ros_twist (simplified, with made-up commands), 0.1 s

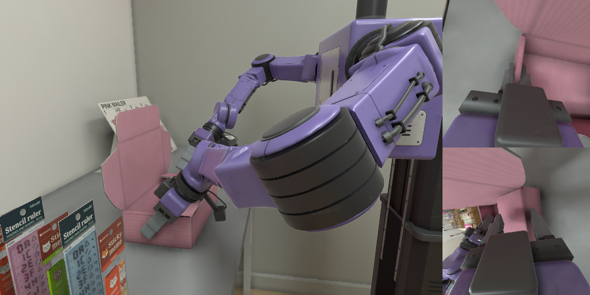R 487 -68 95, 48 54 -69, -5 -77 -63, 60. L 504 170 38, 66 -5 -75, -7 -100 0, 13. Base. Camera 267 735 358, 14 -96 -23, -99 -14 -1

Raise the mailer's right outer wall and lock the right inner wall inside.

right_twist: {linear: {x: 0.000, y: 0.005, z: -0.051}, angular: {x: -0.63, y: -0.21, z: -0.18}}
right_gripper: {position: 0.052}
left_twist: {linear: {x: 0.000, y: 0.000, z: 0.000}, angular: {x: 0.00, y: 0.00, z: 0.00}}
left_gripper: {position: 0.009}
cmd_vel: {linear: {x: 0.000, y: 0.000}, angular: {z: 0.00}}
